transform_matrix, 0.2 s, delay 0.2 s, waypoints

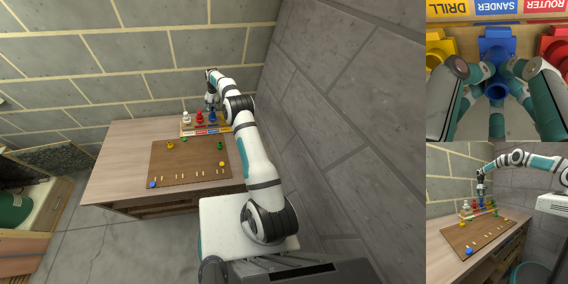R 789 89 188, 0 0 -100, 82 57 0, 17, tips 0 -17 146, 16 -5 146, 10 13 146, -10 13 147, -16 -5 146. Base. Head -7 54. Camera 17 179 876, 58 -7 -81, -12 -99 0
matrix: -0.573 0.820 0.002 0.789 0.820 0.573 -0.001 0.089 -0.003 0.001 -1.000 0.188; gripper: 0.017; thumb: 0.000 -0.017 0.146; index: 0.016 -0.005 0.146; middle: 0.010 0.013 0.146; ring: -0.010 0.013 0.147; little: -0.016 -0.005 0.146
base: 0.000 0.000 0.000
head: -0.120 0.948

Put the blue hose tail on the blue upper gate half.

matrix: -0.567 0.824 -0.004 0.788 0.824 0.567 -0.001 0.090 0.001 -0.004 -1.000 0.162; gripper: 0.003; thumb: 0.000 0.004 0.134; index: -0.011 0.003 0.127; middle: -0.007 -0.011 0.126; ring: 0.008 -0.011 0.126; little: 0.009 0.003 0.127
base: 0.000 0.001 0.000
head: -0.126 0.945
